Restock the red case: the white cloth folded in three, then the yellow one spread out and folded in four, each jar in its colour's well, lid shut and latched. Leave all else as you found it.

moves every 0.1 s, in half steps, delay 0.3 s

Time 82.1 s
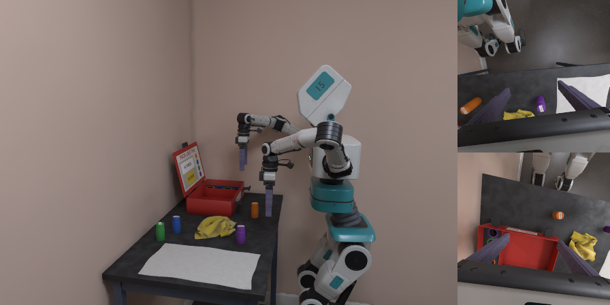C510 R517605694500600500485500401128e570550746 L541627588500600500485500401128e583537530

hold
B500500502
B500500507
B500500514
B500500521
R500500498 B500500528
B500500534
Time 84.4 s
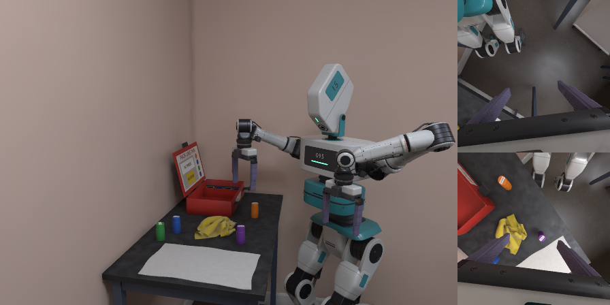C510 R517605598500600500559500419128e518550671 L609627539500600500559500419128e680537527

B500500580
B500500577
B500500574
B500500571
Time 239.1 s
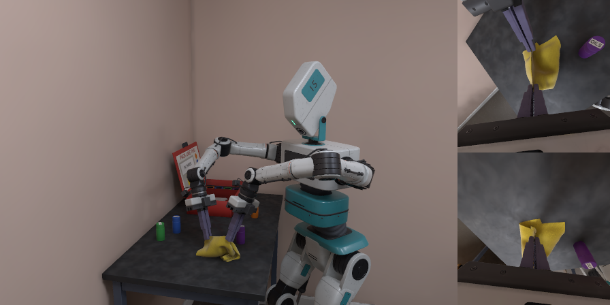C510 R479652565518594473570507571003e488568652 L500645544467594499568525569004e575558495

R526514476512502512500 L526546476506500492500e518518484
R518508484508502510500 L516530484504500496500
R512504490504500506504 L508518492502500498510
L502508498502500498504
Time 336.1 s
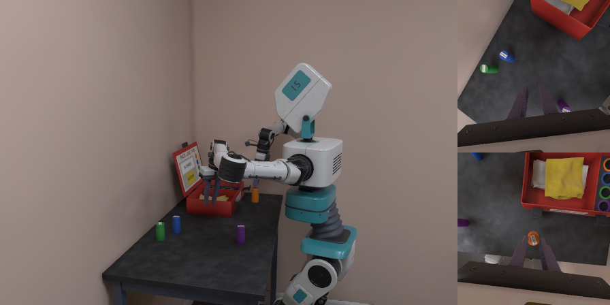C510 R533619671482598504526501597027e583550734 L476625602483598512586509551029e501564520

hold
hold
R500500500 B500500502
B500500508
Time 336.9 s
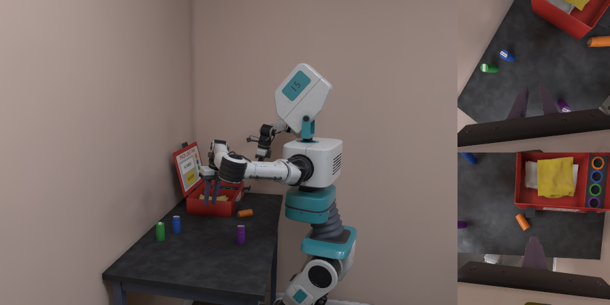C510 R533617674483598504527500596000e583549734 L476625600483598511585509552029e503564518

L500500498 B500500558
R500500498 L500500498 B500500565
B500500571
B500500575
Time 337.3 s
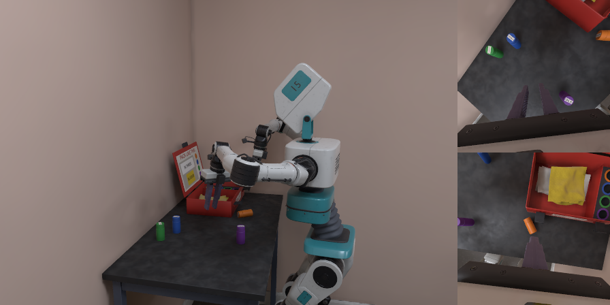C510 R526617664483598502514500599000e565549730 L479625583482598509577509563029e518564504

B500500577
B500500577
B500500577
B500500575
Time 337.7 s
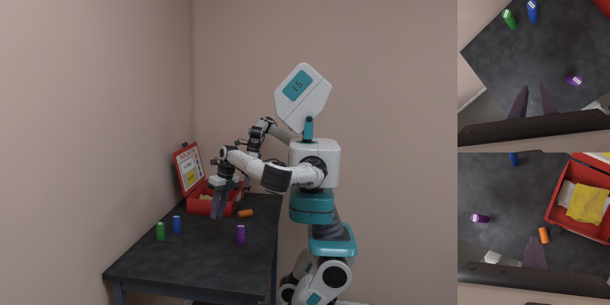C510 R516617646483599498492500600000e539549719 L488625556480598505562509578029e545565488

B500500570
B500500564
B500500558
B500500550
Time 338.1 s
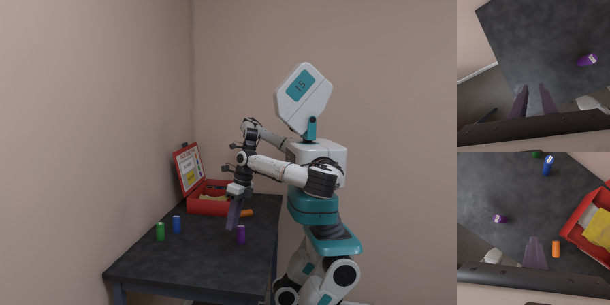C510 R511617625484599494469500595000e517549702 L504625531480598500542509590029e575565478

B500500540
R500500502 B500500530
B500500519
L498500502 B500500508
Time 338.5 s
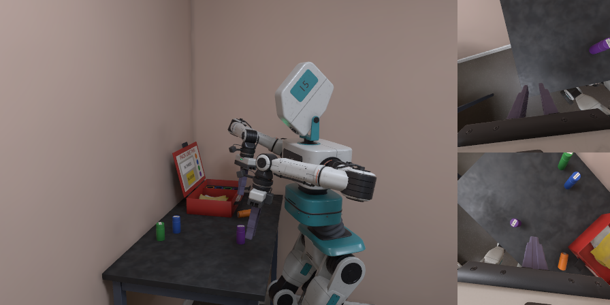C510 R510617609485599492454500589000e504549687 L520625516480598497526509596029e596565476

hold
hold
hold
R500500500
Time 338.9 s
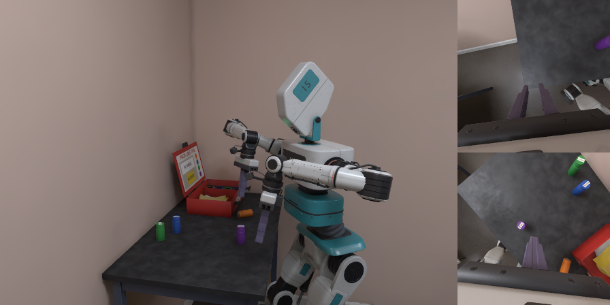C510 R511617605485598491449500586000e501549684 L524625512480598496521509597029e601564475

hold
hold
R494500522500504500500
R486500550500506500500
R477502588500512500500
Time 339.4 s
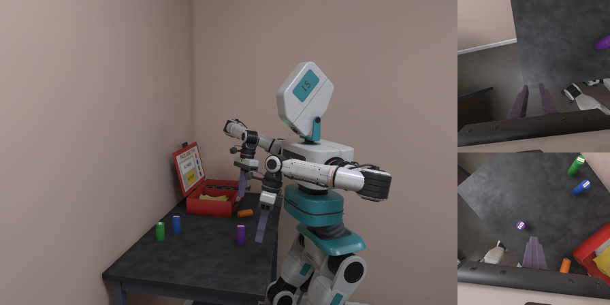C510 R511617605485598491449500586000e501549684 L524625513480598496521509597029e601564475

R469502618500516500500
R465502636500518500500
R461502644502520500500e585548633
R461502648502520500500
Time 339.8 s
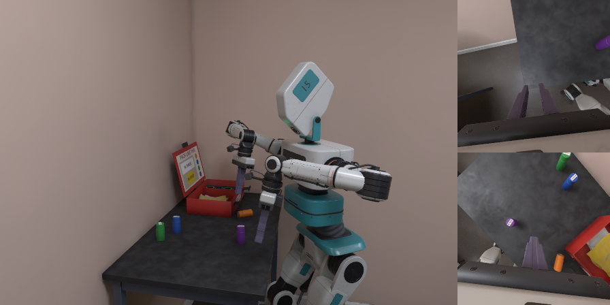C510 R507618620485598492456501590000e504552696 L524625513480598496521509597029e601564475

R461502648502520500500
R461502648504522500500
R461502650504522500500
R461502650504524500500
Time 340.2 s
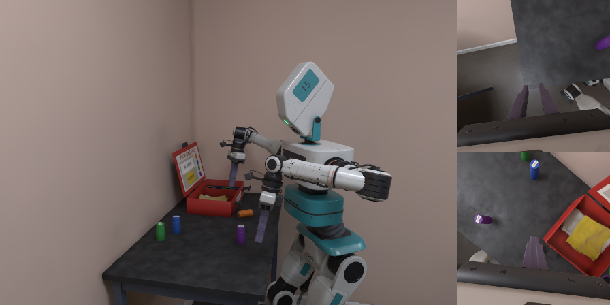C510 R498618655484598493471502596000e529568730 L524625513480598496521508597029e601564475

R461504650504526500500
R459502650502526502500
R459502650502526502500e552528512
R461502650504526500500e532526506
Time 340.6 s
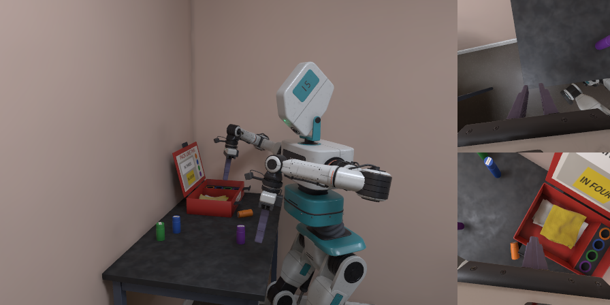C510 R489619687483599497488501599000e549579741 L524625513480598496521509597029e601564475

R461504650504526500500
R459506646504526500500
R459508640504524502500
R455514624504518502500
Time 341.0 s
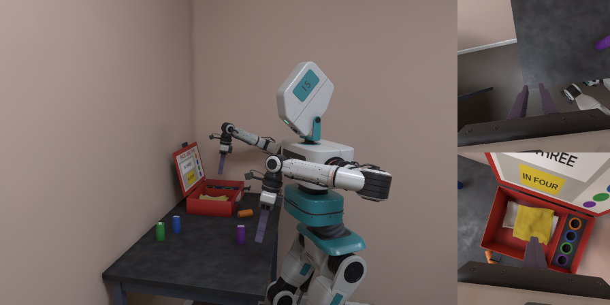C510 R481620720483599500508502600000e557584742 L524625513480598496521509597029e601564475

R453522608504512502500
R455532582
R461542560
R472546536
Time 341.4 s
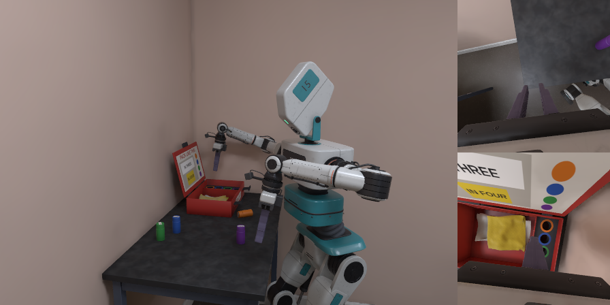C510 R472623747484599502521501598000e554582742 L524625513480598496521509597029e601564475

R484546518
R492536506
R498524502
R498512500
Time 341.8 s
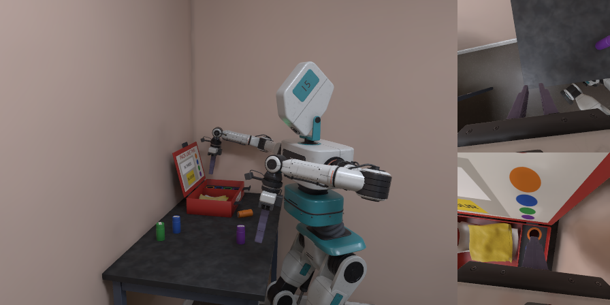C510 R467633756483599503522500598000e551580741 L524625513480598496521509597029e601564475

R498504500500500500500
hold
hold
R498498478500500500510
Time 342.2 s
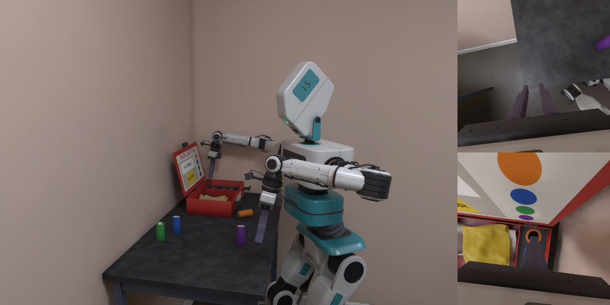C510 R466636756483598504522500598000e551580741 L524625513480598496521509597029e601564475

R496496450500496500500e500506498
R493490414500492500500e500506498
R489488384500492500519e492498498
R489486366500490500500e478490494
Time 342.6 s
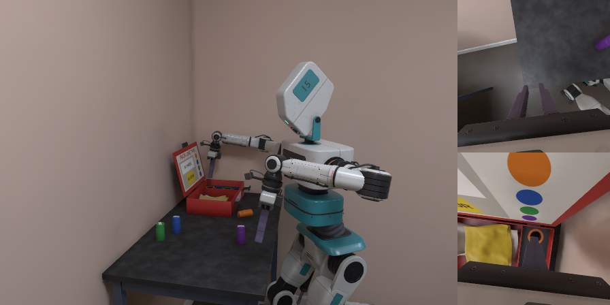C510 R466636751483598504521500598000e551581741 L524625513480598496521509597029e601564476

R489488356498488500509
R489486352498488500500
R489486352498488498508
R487486352498488498500
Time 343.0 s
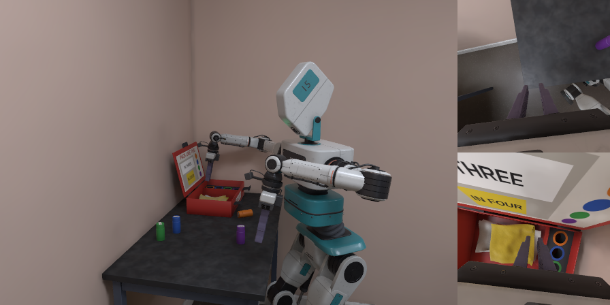C510 R464633723482598503513499599028e547579740 L524625513480598496521509597029e601564476

R487486352498488500509e428468461
R489486352498488500500e426460453
R489484354498488500509
R489486354498488500500
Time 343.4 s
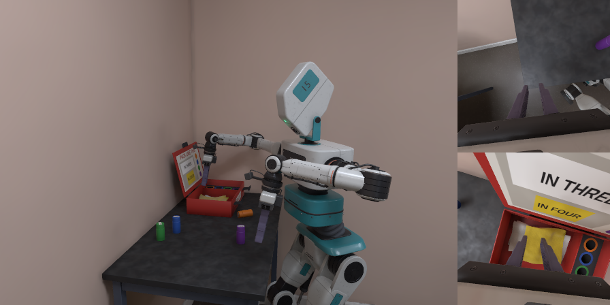C510 R461630690483598501504499600045e533574733 L524625513480598496521509597029e601564476

R487488354498488500507
R483488356498488500500
R477492360498488500503
R457498370498490500500
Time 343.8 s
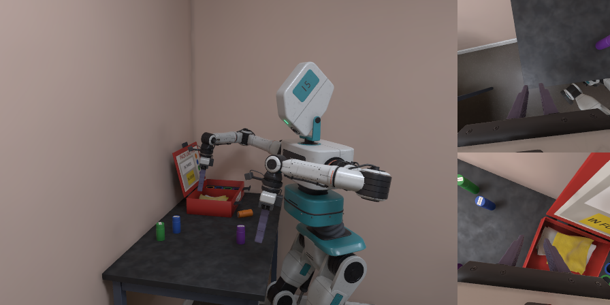C510 R458627658483598500496499600061e515566718 L524625513480598495521509597029e601564476

R435506383498494500500e445486383
R421514399498494502500
R421520417
R439522443
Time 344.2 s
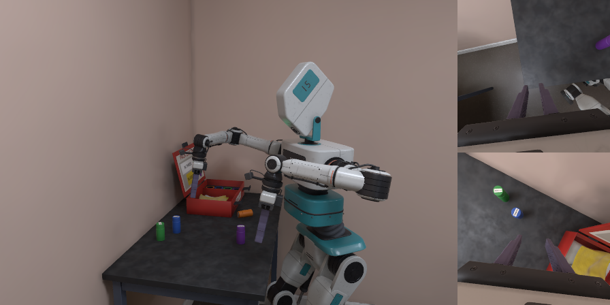C510 R449626629484599498489500599064e500562694 L524625513480598495521509597029e601564476

R460522466500498502500
R478516488
R492510500
R498506502
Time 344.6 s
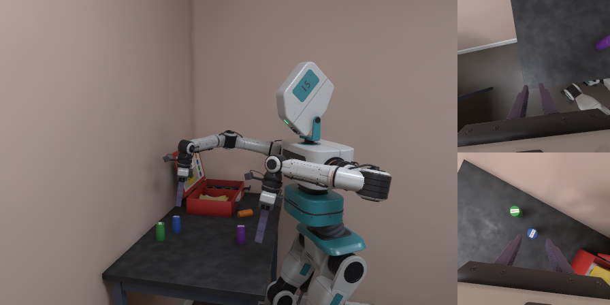C510 R436631615484599498486500599064e495565674 L524625513480598496521509597029e601564475

hold
hold
hold
hold
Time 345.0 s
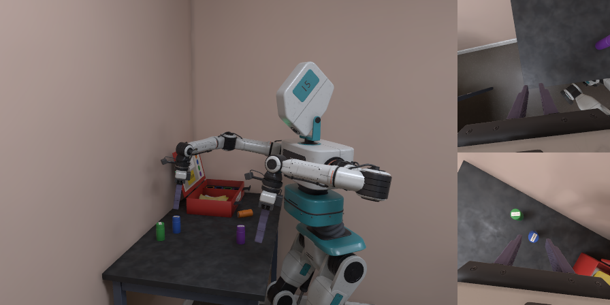C510 R435633615483599498486500599064e495565674 L524625513480598496521509597029e601564476

R500514504500500500497
R500530504500500500494
R500546504
R500554504500500500491
R500556502
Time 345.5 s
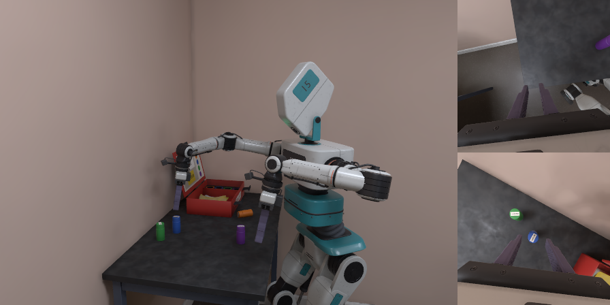C510 R435636615483599498486500599064e495567675 L524625513480598496521509597029e601564476

R500550500
R500540500
R500528500
R500514500
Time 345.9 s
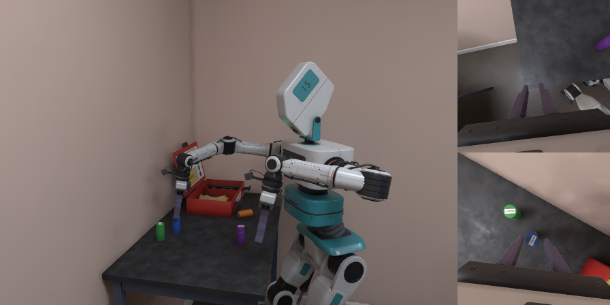C510 R435647616483599498486500599055e494572675 L524625513480598496521509597029e601564476

hold
hold
R500500500500500500460
R500500500500500500460
